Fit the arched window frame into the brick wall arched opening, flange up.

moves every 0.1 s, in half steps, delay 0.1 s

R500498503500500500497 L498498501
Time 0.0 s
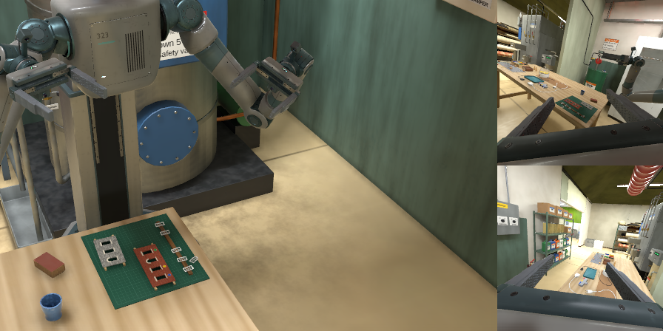C533 R414668560574507434433502425128e331741598 L509708649446507416421461547128e520770751

R505508503500494503500
R519524504499486508492
R539556506497472518500
R564588511495458528493
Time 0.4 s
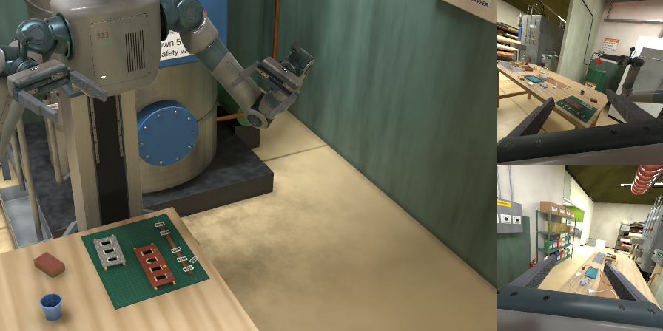C533 R416670560577509437436500423119e330741598 L509708649446507416421461547128e520770751

R581616512494444536500
R591630515494436539492
R592636516494432542500e502500499
R594640518494432542493e527492488
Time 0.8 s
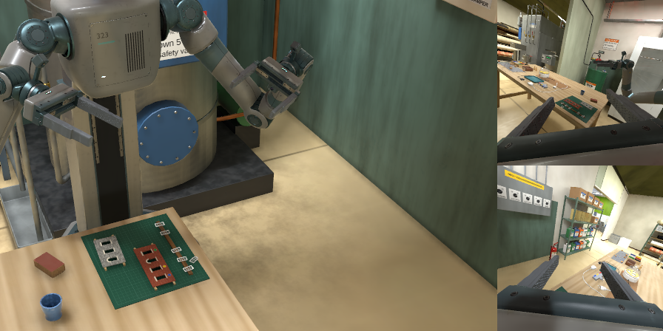C533 R429689561589524461463488408104e326743601 L509708649446507416421461547128e520770751

R592642519492432543500e549484477
R591642517492432543493e568478472
R586642519493430545500e587470466
R585640517493430545493e604464465
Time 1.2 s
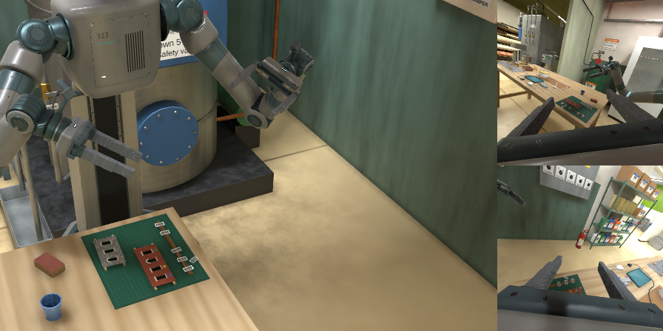C533 R444712563589545494503480402090e331742599 L509708648446507416421461547128e520770751

R581638515493432545500e619458464
R580638514492432543492e633452468
R577638513491432545500e648446474
R576638512491432545495
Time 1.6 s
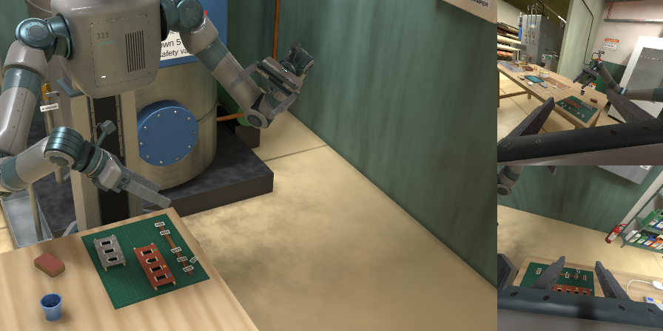C533 R458735565572565524545483412075e349736593 L509708648446507416421461547128e520770751

R570628511492436543500
R562614508491442539500
R546590505493454532500
R532566504494468524500
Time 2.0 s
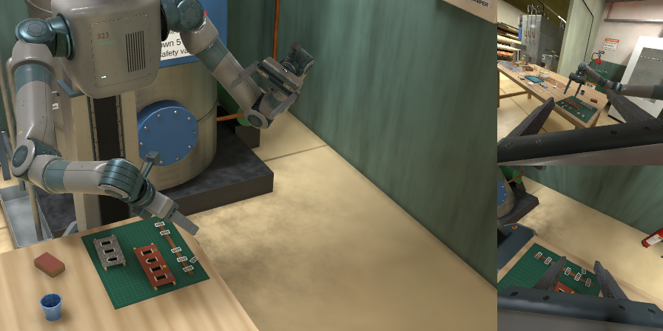C533 R469755566543579543575495435070e374726591 L509708648446507416421461547128e520770751

R517540501494480515500
hold
hold
hold
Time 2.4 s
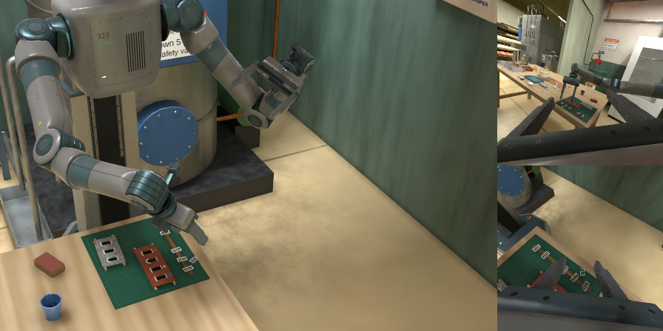C533 R473762567531583546583500444070e389718592 L509708649446507416421461547128e520770751

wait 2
R498498501
R498500501500500500491
R500508500
R503516497500500500479
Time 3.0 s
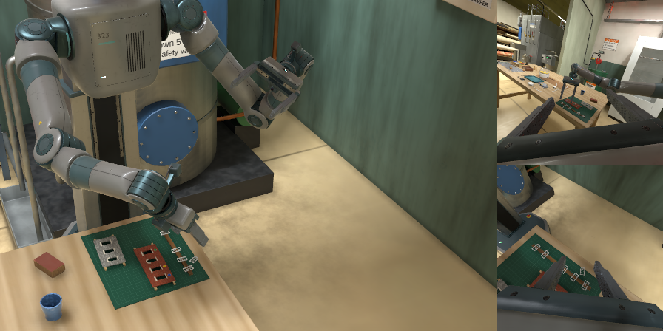C533 R473762566530584545583500444070e389718592 L509708649446507416421461547128e520770751

R506532495
R508546494498498501485
R510550494
R509546492497498500495
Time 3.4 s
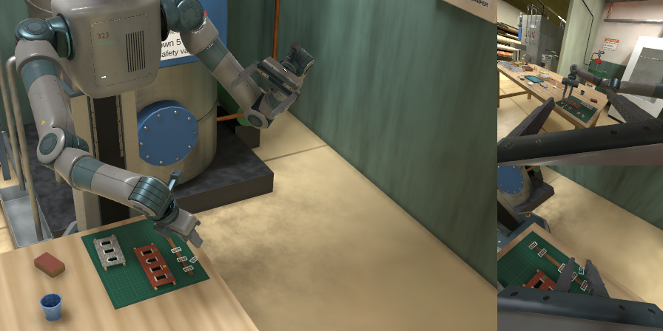C533 R474767566530584546583500444026e392718593 L509708649446507416421461547128e520770751

R506536495
R503524497
R500514500
hold
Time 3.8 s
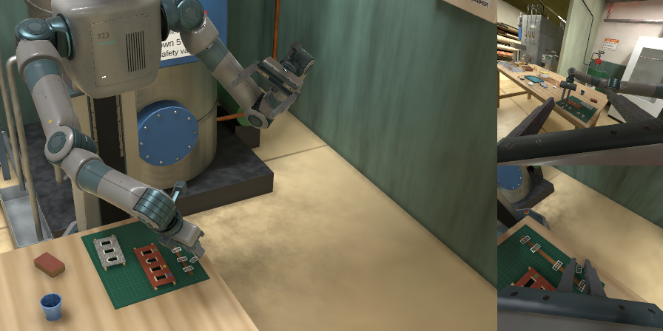C533 R475773564530584545584500445021e396718595 L509708649446507416421461547128e520770751

hold
hold
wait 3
R494496502
R494494502
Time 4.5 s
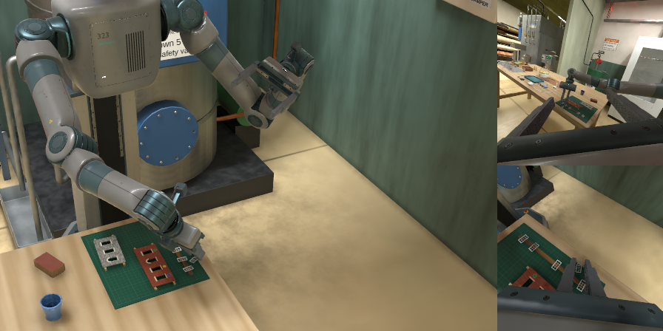C533 R476775564530584545584500445021e396718595 L509708649446507416421461547128e520770751

hold
R495496504
hold
hold
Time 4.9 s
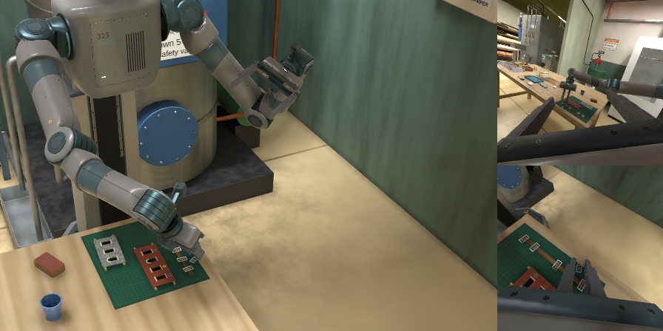C533 R475774564530584545584500445021e395718595 L509708649446507416421461547128e520770751

hold
hold
R497502503
R497506503502500499500
R497510503
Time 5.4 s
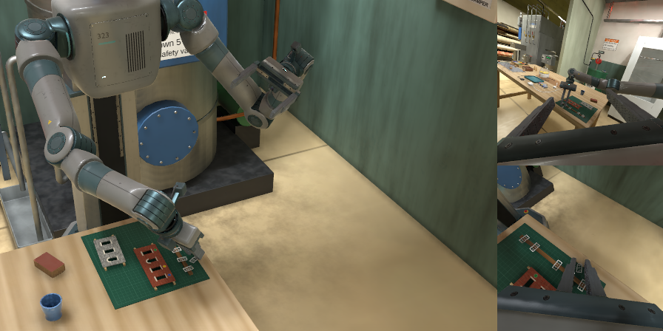C533 R475774564530584545584500445021e395718595 L509708649446507416421461547128e520770751

R497510503
R498508501
R497506503
R497504503
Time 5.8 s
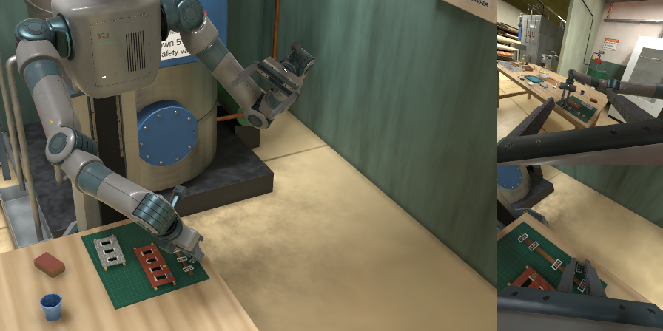C533 R475776564530584546584500445021e396719595 L509708649446507416421461547128e520770751

R497502503
R497504503
R497498503
hold
hold
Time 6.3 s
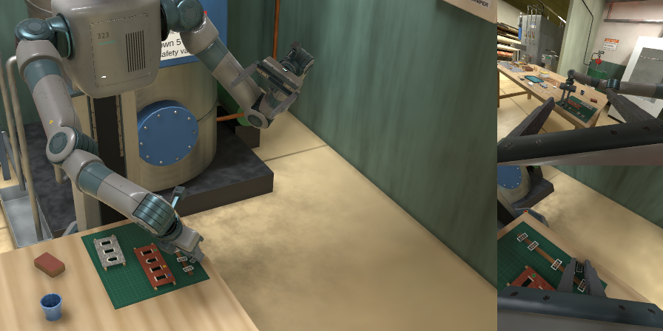C533 R475777564530584546584500445021e396719595 L509708649446507416421461547128e520770751

hold
hold
hold
R497498503500500500491
hold
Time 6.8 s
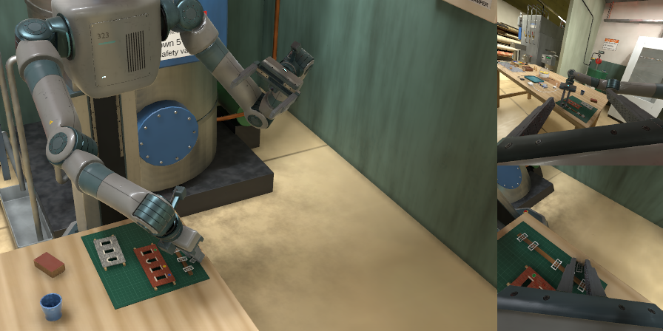C533 R475777564530584546584500445021e396719595 L509708649446507416421461547128e520770751

hold
hold
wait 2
R497482503
R497468503500504500500
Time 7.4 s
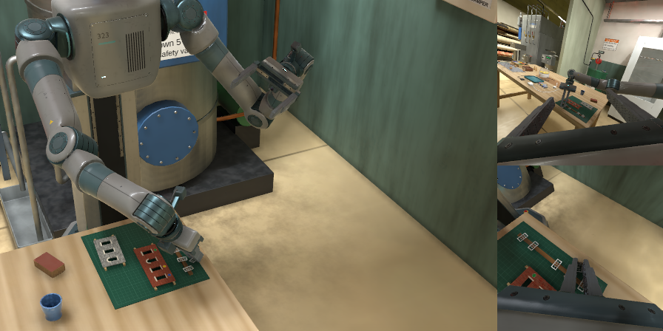C533 R475777564530584546584500445013e396719595 L509708649446507416421461547128e520770751

R496464501498518501500
R492470499497536503500
R486484499497552503500
R485490497497562503500
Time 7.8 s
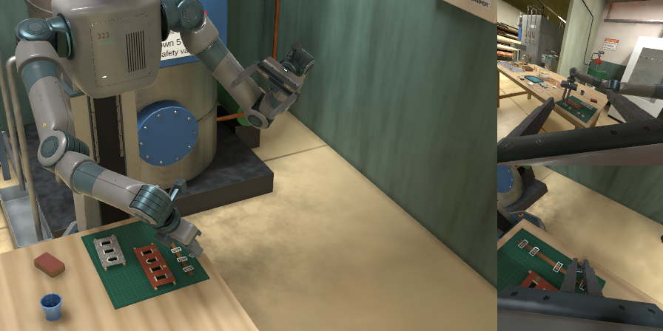C533 R475772564532585542579500439014e391721594 L509708649446507416421461547128e520770751

R483496496498568501500
R483496496498570501500
R483498496500572503500e431554508
R483498496500572503500
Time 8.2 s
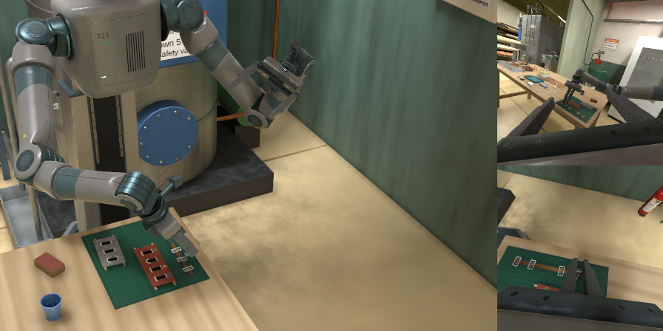C533 R473772563543586527553500415014e375731593 L509708649446507416421461547128e520770751

R485498494500572503500
R484498493498570504500
R484498493500570506500
R482498494501570504500
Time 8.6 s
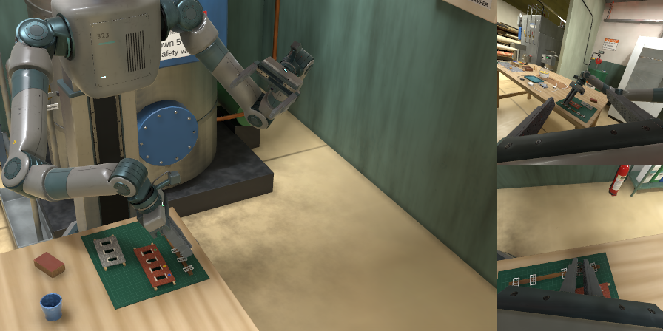C533 R471771562548587507515500401014e366738595 L509708649446507416421461547128e520770751

R481498493501572504500e492526515
R479498494501572504500e501526517
R479498494501572504500
R479498494501572504500
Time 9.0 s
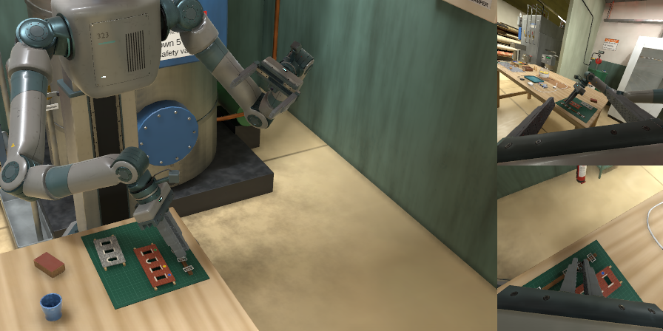C533 R467772561544589487472500404014e363742597 L509708649446507416421461547128e520770751

R478500492504572505500
R478498492504572505500
R476498494504572505500e530496501
R478498495504572505500e522480489
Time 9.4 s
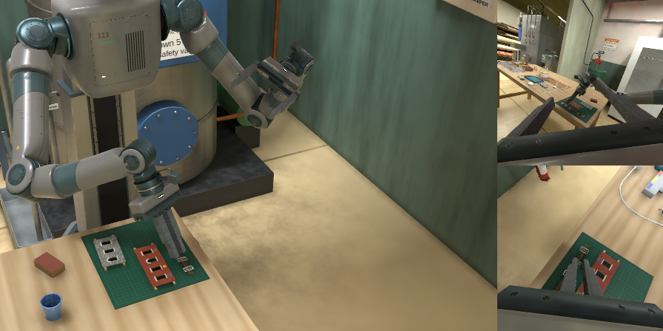C533 R465772560535590475441501420014e366745599 L509708649446507416421461547128e520770751

R476498497504570505500e520464480
R475498495504570505500e519454476
R475498495504572505500e522450476
R473498496504572502500e525448476
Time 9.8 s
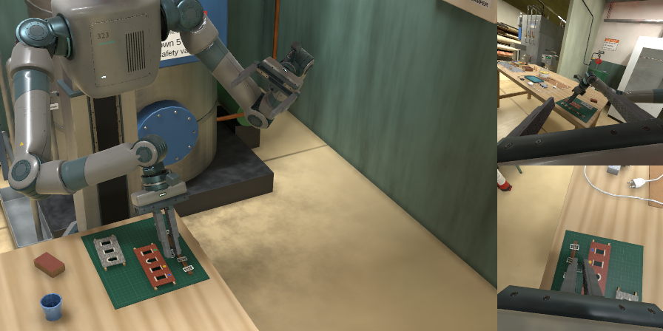C533 R461772559521591465414500449014e369741597 L509708649446507416421461547128e520770751

R473498496504572502500e526448478
R475498498506572500500e527446480
R475498498506572500500e530448483
R473498499506572500500e530446483
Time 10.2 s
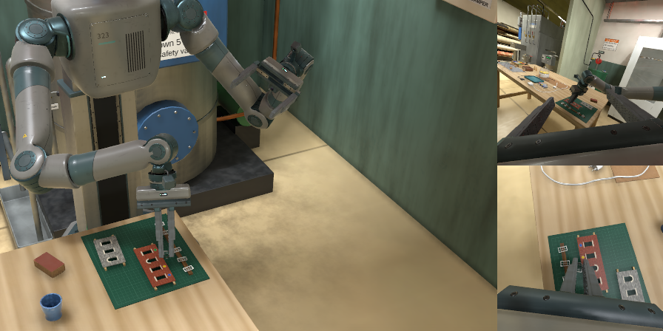C533 R457772558505592462401500486014e372733593 L509708649446507416421461547128e520770751

R473498499506572500500e530448485
R472498500504572499500e527446485
R474496501506572498500e524448488
R473496502506570498500e522450489
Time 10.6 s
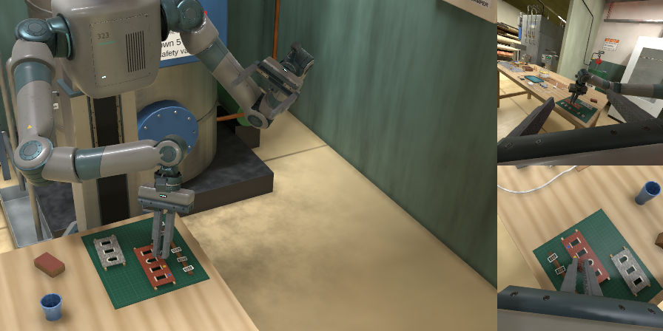C533 R453772558489594466405500530014e376724591 L509708649446507416421461547128e520770751

R474498504506570498500e521452490
R474498504505572496500e518452490
R476498502505572496500e516454491
R477496504505570496500e514452491
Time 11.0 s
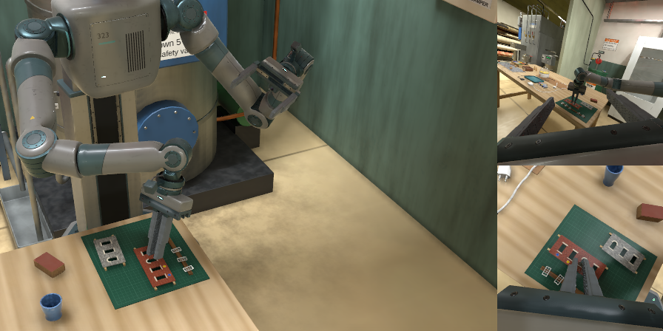C533 R450772558480595474421500561014e379716589 L509708649446507416421461547128e520770751

R479498502503562497500e512456492
R483498504503552497500e508462494
R487504503502536499500e507472496
R491508502502522499500e504484499
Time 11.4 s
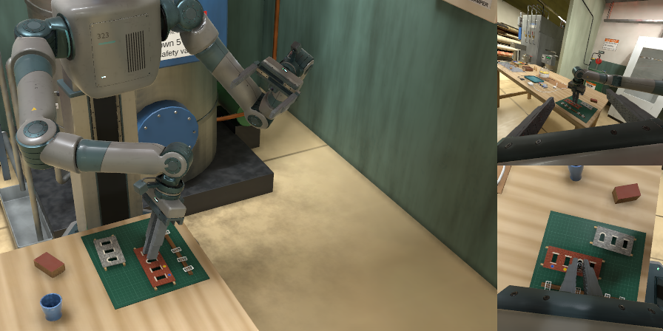C533 R446772559474595485449500586014e380709587 L509708649446507416421461547128e520770751

R493508501e503494500
Re503498500
hold
hold
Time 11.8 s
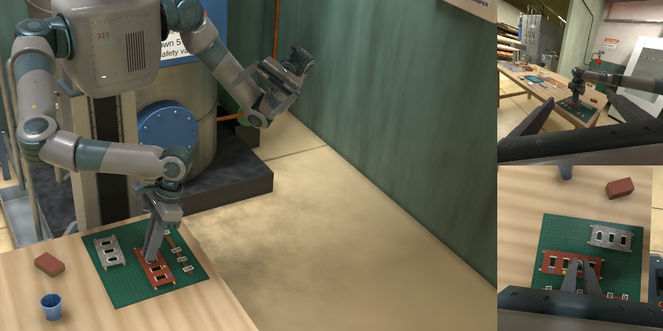C533 R446774558473596487455500590014e381707587 L509708649446507416421461547128e520770751

R498498501
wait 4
R500498500
hold
hold
hold
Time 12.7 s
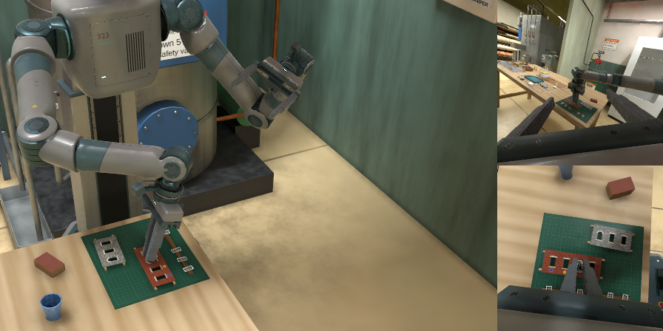C533 R446774558473596487455499589014e381707587 L509708649446507416421461547128e520770751

R497502500499502498500
R497504500
R497506500
R497504500
hold
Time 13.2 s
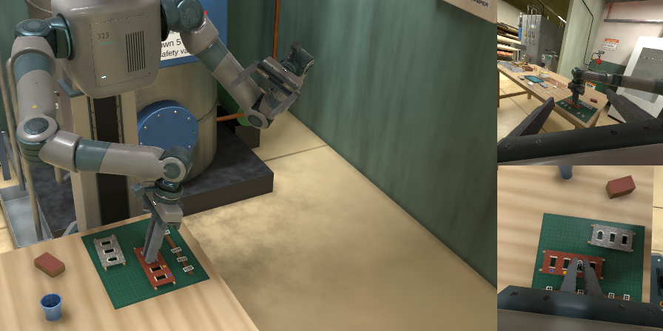C533 R446774558474596487456500590014e381707587 L509708649446507416421461547128e520770751

hold
R496500501
hold
R494500500
hold
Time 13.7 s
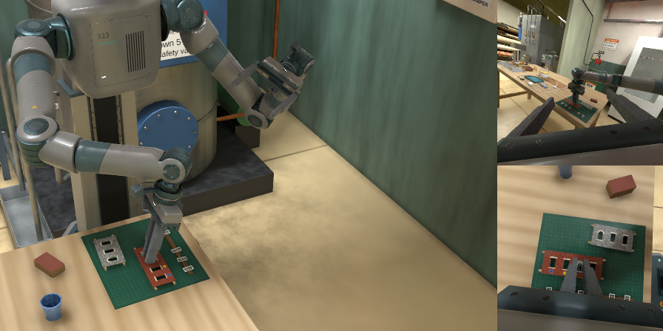C533 R446775558474596487456500590014e380707587 L509708649446507416421461547128e520770751

hold
R496500501
hold
R496500501
R497500500
R497502500
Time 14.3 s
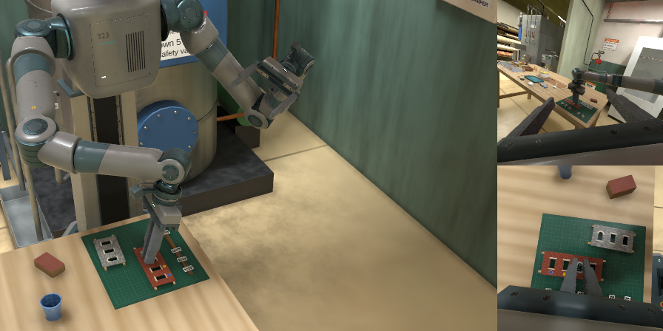C533 R445775558474596487456500590014e380708587 L509708649446507416421461547128e520770751

hold
R497502500500498500507
hold
hold
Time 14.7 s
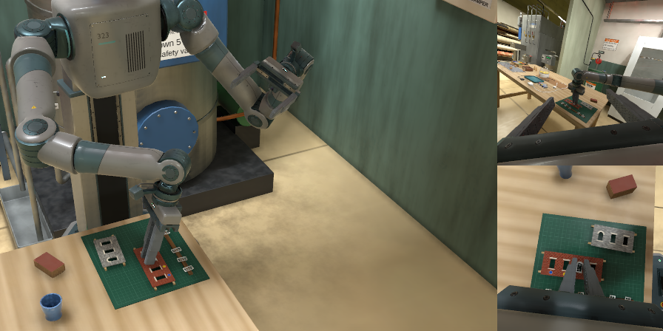C533 R445776558474596487456500590021e380708587 L509708649446507416421461547128e520770751

R498494501
R498490501
hold
hold
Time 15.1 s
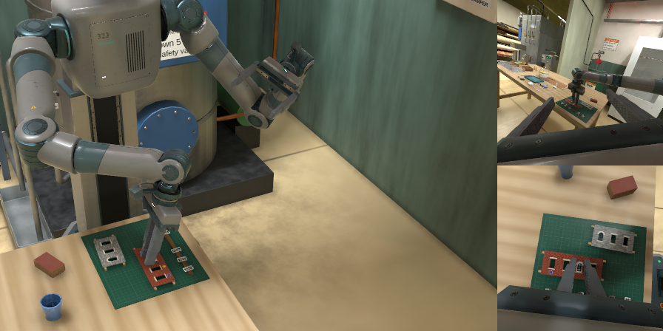C533 R445775558474596487455500589021e380708587 L509708649446507416421461547128e520770751

hold
hold
R497498503500500500495
hold
R498498501500500500495
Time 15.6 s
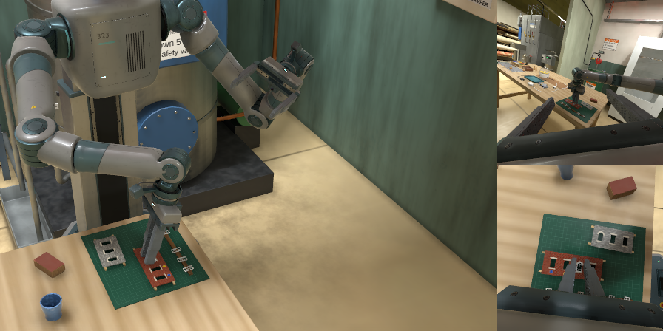C533 R445775558474596487455500589016e380707586 L509708649446507416421461547128e520770751

R497498500
hold
R498500501
R498502501
hold
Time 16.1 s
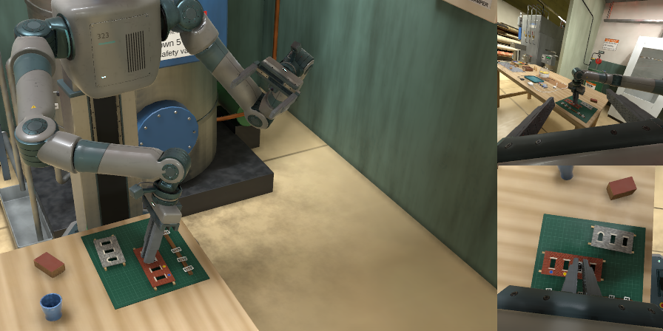C533 R445775558474596487455500589011e380707586 L509708649446507416421461547128e520770751

R498504501500500500503
hold
R498504501499500498495
hold
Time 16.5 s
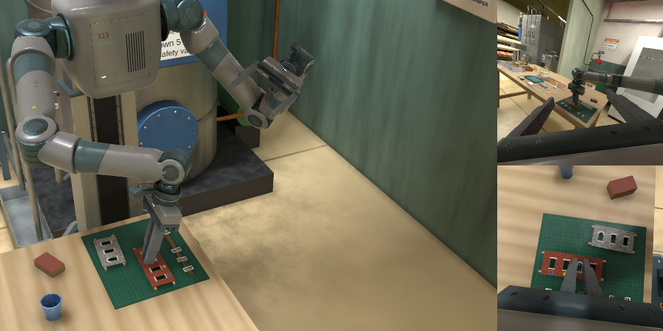C533 R445775558474596487455500589014e380708587 L509708649446507416421461547128e520770751

R498502501
R498498501
hold
hold
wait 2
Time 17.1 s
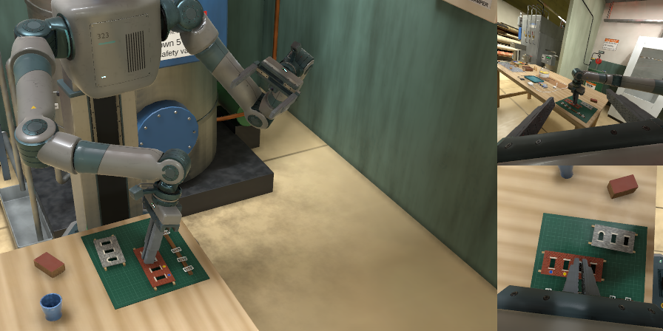C533 R445776558474596486455501589007e380708587 L509708649446507416421461547128e520770751

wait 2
R500492503
R501482504
R505466506
R511450509500500500537
R522438513e528452500
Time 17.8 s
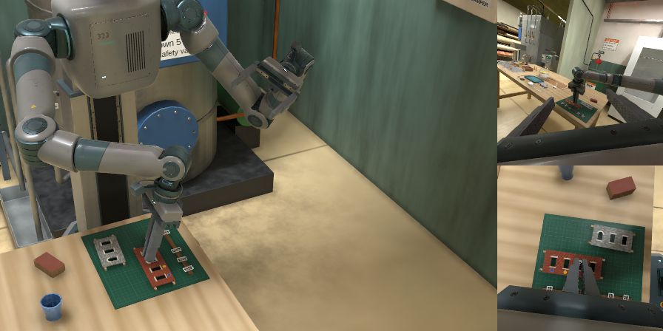C533 R446773558474596486455501589007e380707586 L509708649446507416421461547128e520770751

R531428518500500500540e540432500
R538430520500500500537e541430505
R538434523500500500540e541436508
R532446520500502500519e539442509
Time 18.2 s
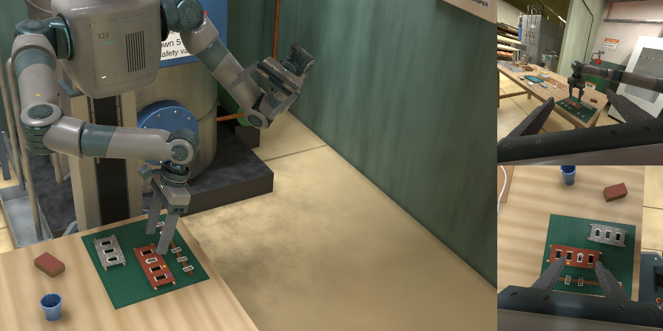C533 R451762561474596486455501589087e384698586 L509708649446507416421461547128e520770751

R526454515500502500513e536444509
R519466510
R511476507
R505486506
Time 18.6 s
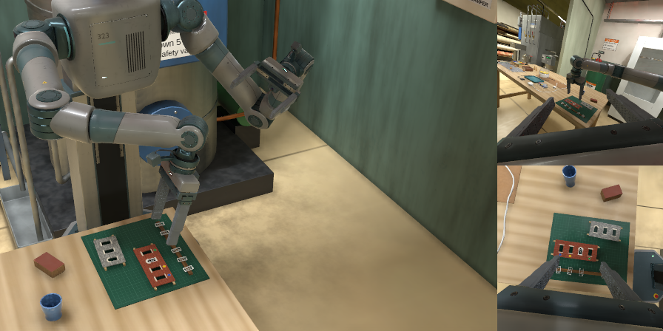C533 R455756563474595486456501590100e389689587 L509708649446507416421461547128e520771751

hold
hold
hold
hold
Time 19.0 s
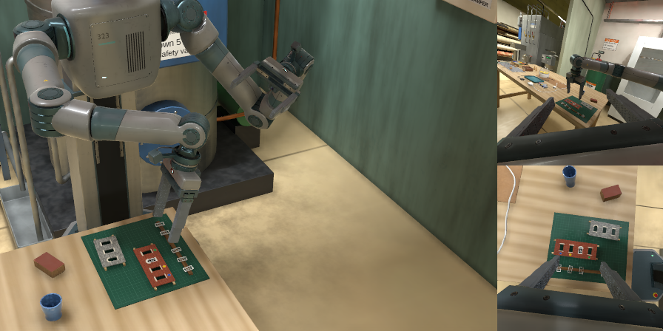C533 R456754563474596486456501590100e390688588 L509708649446507416421461547128e520771751

hold
hold
hold
hold
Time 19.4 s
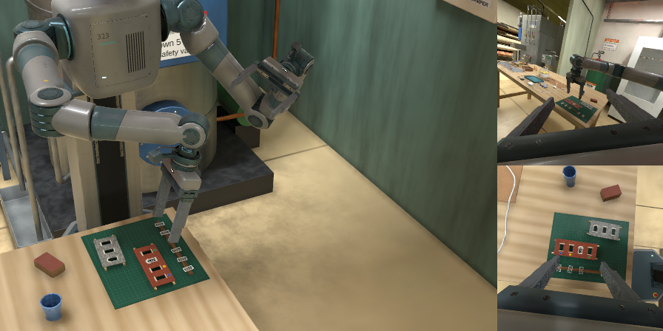C533 R456754563474596486456501590100e390688588 L509708649446507416421461547128e520771751

hold
hold
hold
hold
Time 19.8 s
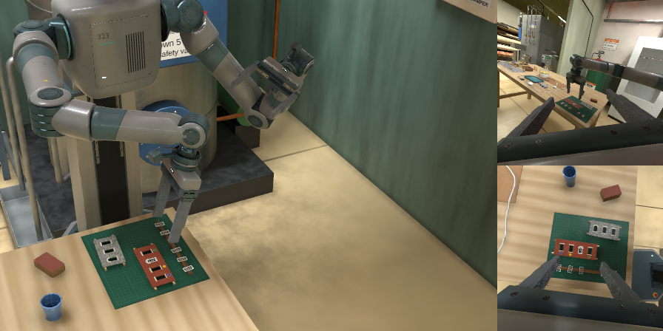C533 R456754563474596487456501590100e390688588 L509708649446507416421461547128e520771751

done
